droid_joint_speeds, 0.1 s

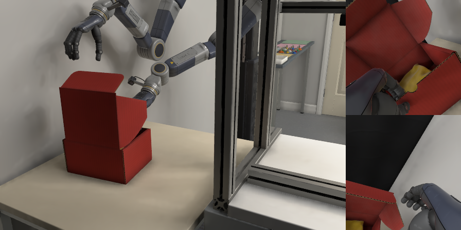R joints 13 41 -8 89 7 -80 13, 639 -244 355, 23 13 -96, 96 -21 20, 67, tips 15 6 124, 21 88 125, 4 88 125, -13 88 121, -27 90 109. L joints -66 45 60 39 -97 -31 71, 579 -137 101, 33 0 -94, -94 -1 -33, 0, tips 14 -42 122, 18 -55 125, 5 -55 124, -12 -53 123, -28 -56 109. Torso joints 742. Base. Camera 1452 559 549, -81 -49 -34, -51 86 -3

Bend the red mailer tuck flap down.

[0.00, 0.00, 0.00, 0.00, 0.00, 0.00, 0.00, 0.28, 0.000, 0.000, 0.000, 0.000, 0.000, 0.000, 0.000, 0.020, 0.000, 0.000, 0.000, 0.000, 0.000, 0.000, 0.000, -0.17, -0.14, 0.25, 0.38, 0.39, 0.23, -0.59, 1.00, 0.000, 0.000, 0.000, 0.000, 0.000, 0.000, 0.000, 0.000, 0.000, 0.000, 0.000, 0.000, 0.000, 0.000, 0.000, 0.000, 0.000, 0.000, 0.00]
